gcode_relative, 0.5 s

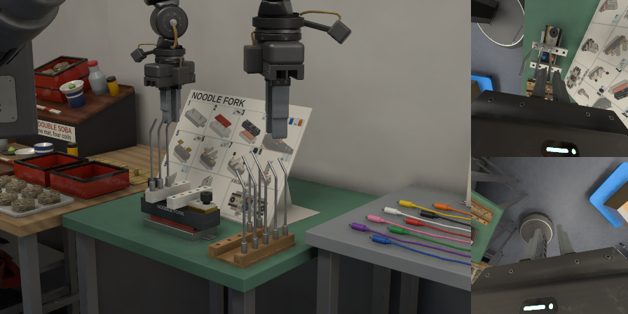R 440 -401 351, -1 0 -100, -17 -99 0, 28. L 440 200 257, 0 0 -100, 88 48 0, 13. Base. Camera 66 -1295 549, 32 92 -24, 94 -33 0

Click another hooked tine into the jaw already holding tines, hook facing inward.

T2 G91 G1 X13.5 Y-16.4 Z16.7 A0.0 B0.0 C0.0 S20.2
